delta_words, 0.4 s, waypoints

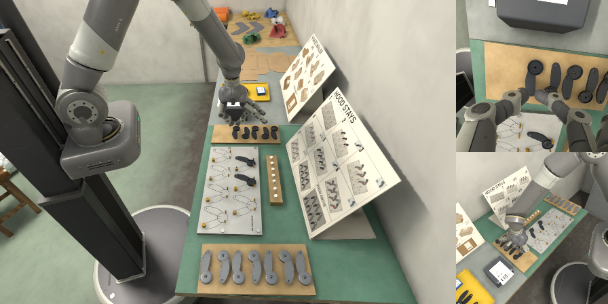R -6 605 837, 2 100 0, 100 -2 0, 7, tips 0 -16 176, 30 125 157, 0 14 178, -30 125 157. Base. Camera 1485, -4 68 73, 100 6 0

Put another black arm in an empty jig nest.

R down 45 away 3 ccw 2 close 1t500500500i500500500m500500500r500500500 B500500500
